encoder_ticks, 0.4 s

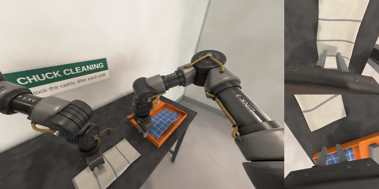R joints 111 11 -111 110 -68 14 73, 465 -87 73, 0 0 -100, 91 42 0, 30. L joints 110 17 -108 136 -69 5 142, 364 131 58, 0 0 -100, -91 -42 0, 30. Torso joints 675. Base. Camera 139 -19 542, 83 -16 -54, -20 -98 0
3312,2178,788,3303,1276,2207,2878,30,3295,2247,824,3598,1268,2104,3659,30,675,0,0,2048

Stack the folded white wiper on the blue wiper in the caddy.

3310,2176,786,3292,1277,2211,2869,30,3292,2248,822,3588,1267,2106,3649,30,675,-85,-4,2116
